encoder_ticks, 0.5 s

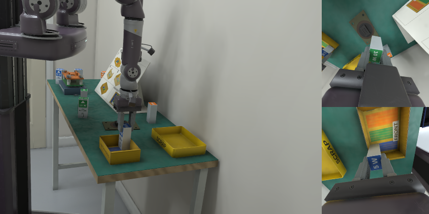R joints -12 44 52 83 -7 1 -96, 355 -125 887, -1 0 -100, -90 -43 1, 32. L joints -8 32 25 122 0 0 163, 338 153 1015, 1 0 -100, 41 91 0, 32. Torso joints 894. Base. Camera 450 -1311 1367, 2 95 -31, 99 1 10
1907,2551,2635,2997,1971,2063,953,32,1963,2416,2330,3433,2052,2053,3899,32,894,0,0,2048

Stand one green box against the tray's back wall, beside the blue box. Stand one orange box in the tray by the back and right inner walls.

1906,2559,2626,3003,1976,2059,949,47,1963,2416,2330,3433,2052,2054,3899,29,894,0,0,2048
